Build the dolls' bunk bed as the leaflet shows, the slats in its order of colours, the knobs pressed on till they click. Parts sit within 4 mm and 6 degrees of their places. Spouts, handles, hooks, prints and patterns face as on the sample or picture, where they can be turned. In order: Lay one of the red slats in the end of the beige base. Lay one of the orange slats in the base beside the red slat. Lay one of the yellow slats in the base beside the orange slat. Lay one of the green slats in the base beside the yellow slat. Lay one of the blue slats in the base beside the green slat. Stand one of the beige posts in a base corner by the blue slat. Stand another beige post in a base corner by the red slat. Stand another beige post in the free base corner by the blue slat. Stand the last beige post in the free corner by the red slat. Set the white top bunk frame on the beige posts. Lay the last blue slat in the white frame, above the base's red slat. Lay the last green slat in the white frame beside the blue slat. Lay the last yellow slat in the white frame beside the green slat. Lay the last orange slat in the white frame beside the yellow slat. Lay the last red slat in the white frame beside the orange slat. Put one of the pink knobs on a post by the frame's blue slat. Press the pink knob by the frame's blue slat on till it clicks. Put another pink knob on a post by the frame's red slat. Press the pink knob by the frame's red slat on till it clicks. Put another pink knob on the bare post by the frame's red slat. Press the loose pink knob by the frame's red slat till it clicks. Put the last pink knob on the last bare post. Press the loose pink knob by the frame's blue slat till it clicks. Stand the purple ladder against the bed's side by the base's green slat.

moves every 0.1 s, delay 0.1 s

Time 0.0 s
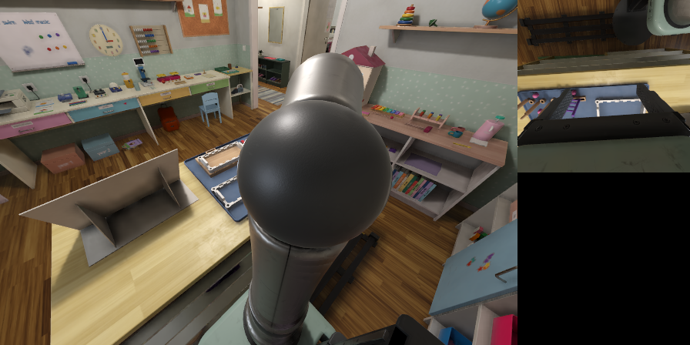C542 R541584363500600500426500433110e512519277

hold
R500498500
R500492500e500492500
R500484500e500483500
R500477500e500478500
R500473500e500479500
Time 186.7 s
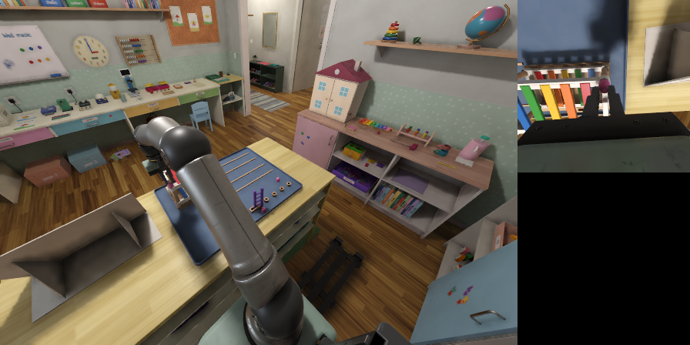C542 R405634390500600500426500433030e466550329

R533491512502500502500
R544497516502500502500
R549504518502500502500
R551508519502500502500
R551510519502500502500
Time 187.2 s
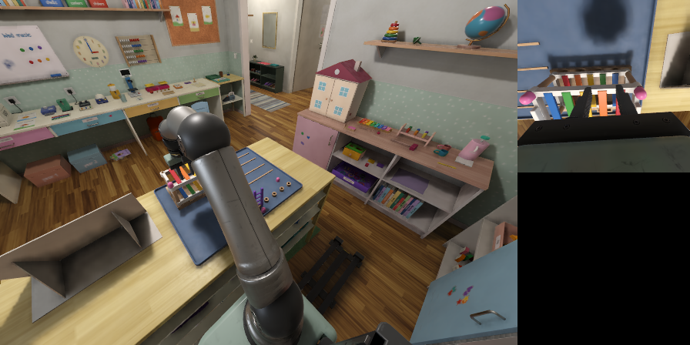C542 R425632398497600504426500433040e477542328

R551512519502500502500
R551512519502500502500
R550512519503500502500
R550512518503500502500
R550512518502500502500
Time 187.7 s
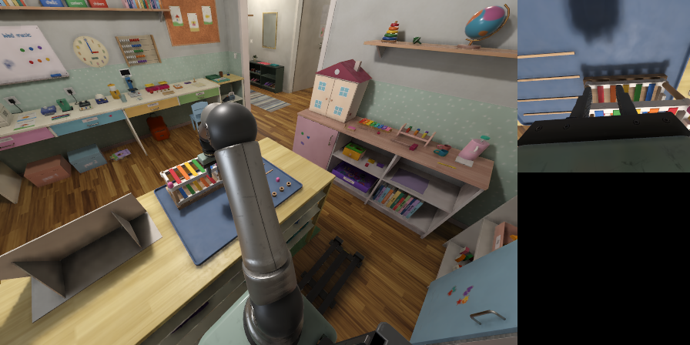C542 R453639409492599508426500433040e490539331

R551512519502500502500
R550513519502500502500
R550512518503500502500
R551512518503500502500
R551512518502500502500
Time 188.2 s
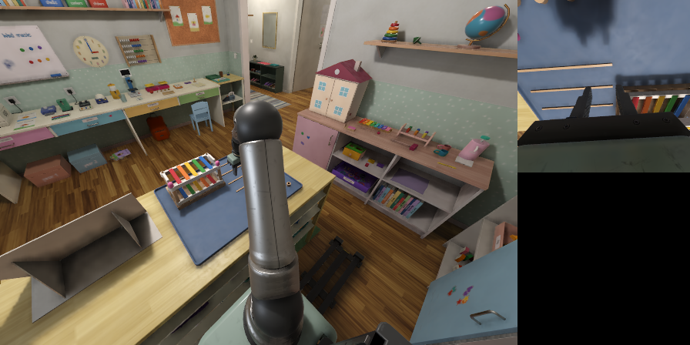C542 R481645419488598513426500433040e503540336

R550512519502500502500
R550512519503500502500
R550513518503500502500
R550514519503500502500
R549517518502500502500
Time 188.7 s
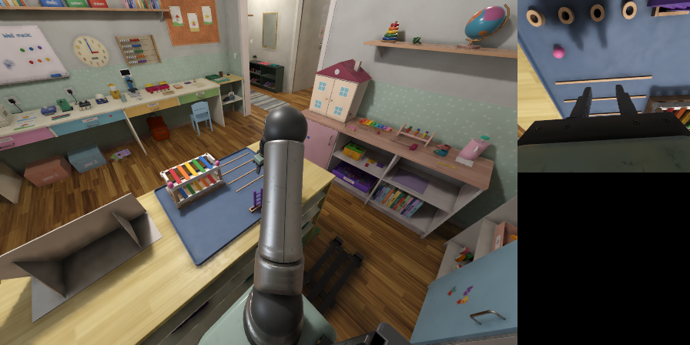C542 R509652429484597517426500432040e518545343

R548519518502500502500
R541523516502500502500
R532526512502500501500
R517523506
R506518502
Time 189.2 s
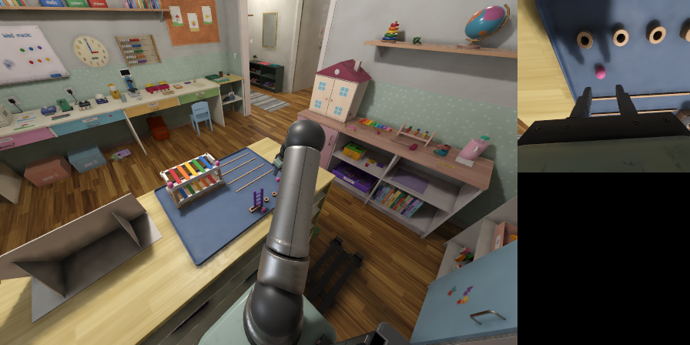C542 R530663437481596520427500432040e533556350

R500510500
R500503500
hold
hold
R500509500
R500519500
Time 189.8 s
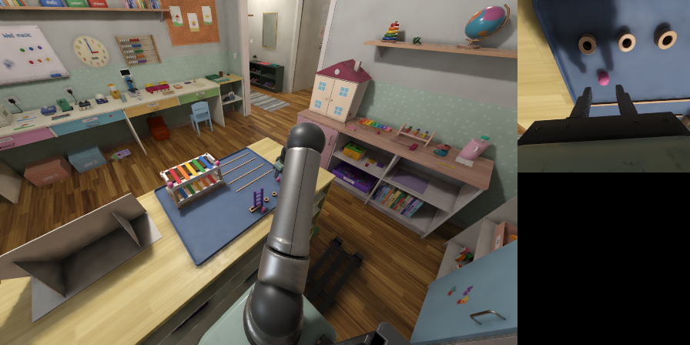C542 R531668438481596520426500432040e534559352

R500523500
R500520500
R500512500
R500504500
hold
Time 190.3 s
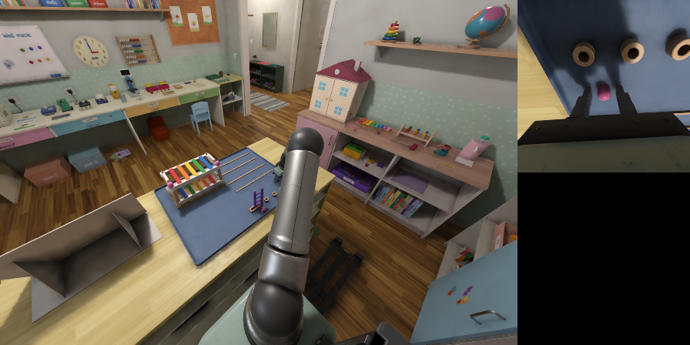C542 R531678437481596520426500432040e535564355

R500500500500500500460
hold
hold
hold
R500499500
R500492500
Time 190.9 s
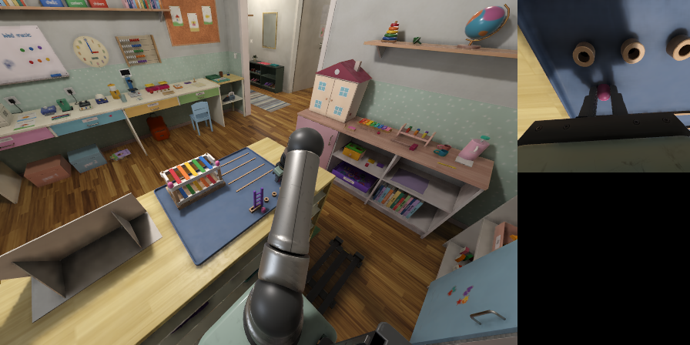C542 R531678438481596520426500432021e535564355

R499482500
R496468499
R493456498
R486450497
R478450497
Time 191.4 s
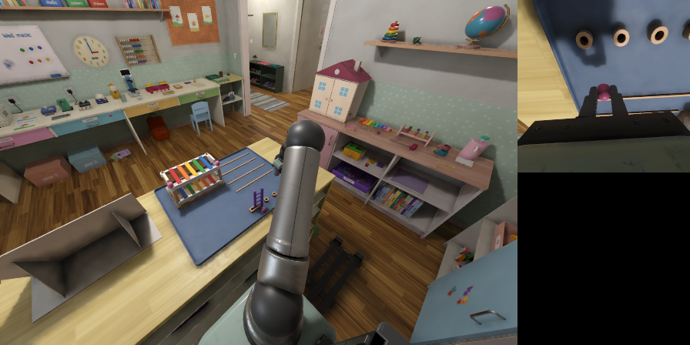C542 R529662437482596521426500432021e533557351

R469455496
R463461494
R456469493
R451475493
R448482492
